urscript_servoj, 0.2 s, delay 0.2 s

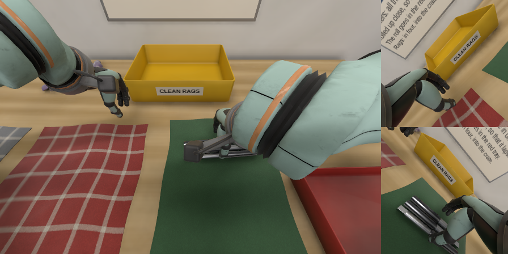R joints 128 60 -76 136 114 -112 142, 457 -66 38, -1 0 -100, 100 0 -1, 55, tips 13 5 104, 18 73 106, 3 73 105. L joints 103 72 -46 128 117 -123 118, 524 161 78, 0 0 -100, -100 -1 0, 23, tips 12 -21 105, 18 -57 106, 3 -57 105. Torso joints 72. Base. Head 0 28. Camera 286 1 297, 63 0 -77, 0 -100 0
servoj([2.2295, 1.0512, -1.3182, 2.3791, 1.9910, -1.9606, 2.4701]) # right
rq_move(80) # right
set_thumb([0.013, 0.005, 0.104]) # right
set_index([0.018, 0.073, 0.106]) # right
set_middle([0.003, 0.073, 0.105]) # right
servoj([1.7923, 1.2615, -0.8029, 2.2275, 2.0431, -2.1421, 2.0614]) # left
rq_move(182) # left
set_thumb([0.012, -0.021, 0.105]) # left
set_index([0.018, -0.057, 0.106]) # left
set_middle([0.003, -0.057, 0.105]) # left
set_torso([0.072])
set_base([0.000, 0.000, 0.0000])
set_head([0.0010, 0.4873])

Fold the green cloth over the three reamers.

servoj([2.2218, 1.0754, -1.3105, 2.3832, 1.9843, -1.9584, 2.4491]) # right
rq_move(94) # right
set_thumb([0.012, 0.009, 0.104]) # right
set_index([0.018, 0.071, 0.106]) # right
set_middle([0.003, 0.070, 0.105]) # right
servoj([1.8107, 1.2396, -0.8229, 2.2226, 2.0421, -2.1509, 2.0840]) # left
rq_move(174) # left
set_thumb([0.012, -0.019, 0.105]) # left
set_index([0.018, -0.059, 0.106]) # left
set_middle([0.003, -0.059, 0.105]) # left
